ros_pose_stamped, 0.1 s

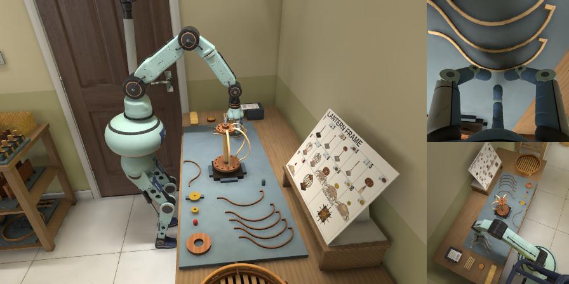R 505 -43 60, 0 0 -100, 94 -34 0, 26, tips 0 -21 132, 18 10 132, -18 11 132. Base. Camera 314 -1455 851, 4 85 -52, 100 -7 -5
pose: {position: {x: 0.5054, y: -0.0429, z: 0.0596}, orientation: {x: 0.819, y: 0.574, z: 0.001, w: 0.002}}
gripper: {position: 0.0259}
thumb: {thumb_x: 0.0000, thumb_y: -0.0212, thumb_z: 0.1324}
index: {index_x: 0.0177, index_y: 0.0103, index_z: 0.1324}
middle: {middle_x: -0.0182, middle_y: 0.0106, middle_z: 0.1325}
base: {forward: 0.0000, left: 0.0000, turn_left: 0.000}

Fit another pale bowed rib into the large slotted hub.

pose: {position: {x: 0.5041, y: -0.0433, z: 0.0398}, orientation: {x: 0.818, y: 0.575, z: 0.003, w: 0.000}}
gripper: {position: 0.0256}
thumb: {thumb_x: 0.0000, thumb_y: -0.0213, thumb_z: 0.1323}
index: {index_x: 0.0173, index_y: 0.0100, index_z: 0.1324}
middle: {middle_x: -0.0175, middle_y: 0.0097, middle_z: 0.1324}
base: {forward: 0.0000, left: -0.0001, turn_left: 0.000}
